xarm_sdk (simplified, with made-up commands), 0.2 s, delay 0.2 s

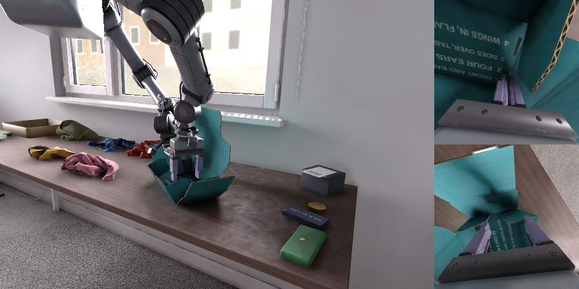R 363 -111 95, 0 0 -100, -95 -30 0, 72. L 353 128 31, 29 11 -95, -37 93 0, 6. Base. Camera 306 -902 387, 19 96 -23, 98 -18 4
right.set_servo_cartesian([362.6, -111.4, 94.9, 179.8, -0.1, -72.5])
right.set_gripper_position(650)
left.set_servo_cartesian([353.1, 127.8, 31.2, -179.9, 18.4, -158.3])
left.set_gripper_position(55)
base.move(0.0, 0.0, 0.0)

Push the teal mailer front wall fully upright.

right.set_servo_cartesian([387.5, -103.5, 91.0, 180.1, 0.0, -72.6])
right.set_gripper_position(622)
left.set_servo_cartesian([352.5, 128.1, 28.8, -179.7, 18.0, -158.3])
left.set_gripper_position(0)
base.move(-0.1, -0.1, 0.0)
